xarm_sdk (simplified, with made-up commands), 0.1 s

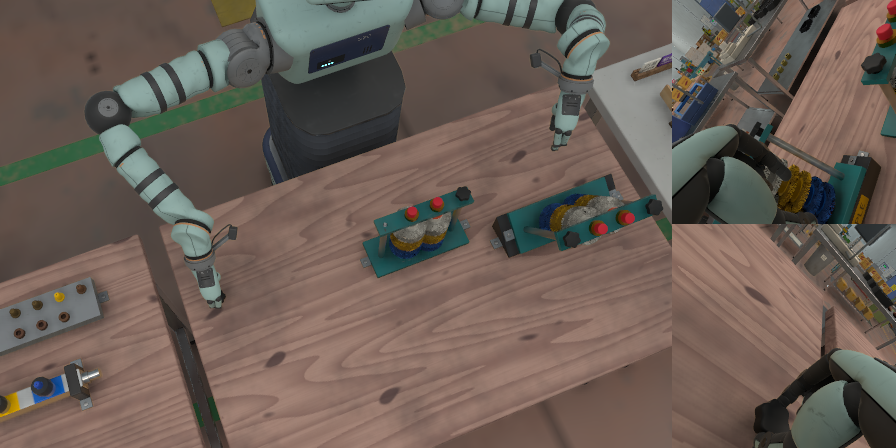R 507 -463 28, 0 0 -100, 98 -21 0, 14, tips 12 20 104, 13 55 105, 6 36 58. L 523 298 273, 0 0 -100, -91 43 0, 21, tips 13 -16 104, 13 -63 105, 6 -36 62. Base. Camera 1036 -366 1525, -37 13 -92, 37 93 -1
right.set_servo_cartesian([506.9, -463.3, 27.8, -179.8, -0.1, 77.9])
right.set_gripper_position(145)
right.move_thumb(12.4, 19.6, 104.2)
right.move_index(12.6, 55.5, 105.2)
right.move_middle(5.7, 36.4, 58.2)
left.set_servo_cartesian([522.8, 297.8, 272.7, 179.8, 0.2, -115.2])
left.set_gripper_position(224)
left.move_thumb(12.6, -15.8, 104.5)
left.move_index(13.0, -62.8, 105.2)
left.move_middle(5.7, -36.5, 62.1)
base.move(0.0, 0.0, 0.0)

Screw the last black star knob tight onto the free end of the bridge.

right.set_servo_cartesian([509.3, -438.3, 50.3, -180.0, -0.2, 82.5])
right.set_gripper_position(1)
right.move_thumb(13.0, 31.2, 101.5)
right.move_index(13.9, 44.5, 102.3)
right.move_middle(5.7, 36.4, 56.5)
left.set_servo_cartesian([522.7, 297.9, 272.7, 179.9, 0.1, -115.2])
left.set_gripper_position(230)
left.move_thumb(12.5, -15.9, 104.5)
left.move_index(13.7, -63.5, 105.6)
left.move_middle(5.6, -36.5, 62.2)
